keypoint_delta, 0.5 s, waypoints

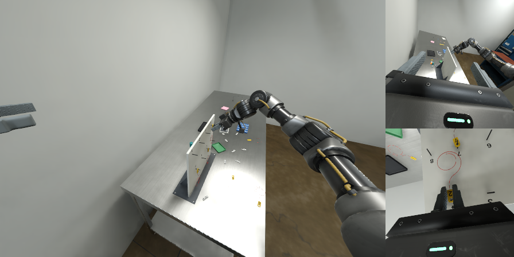R 124 430 611, -62 73 29, -42 0 -91, 14. L -340 126 230, 68 12 73, 74 -11 -67, 110. Base. Camera 733, 0 58 82, 100 0 0

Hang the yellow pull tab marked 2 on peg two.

R511497493494500488506500513 L500500500 B500500500
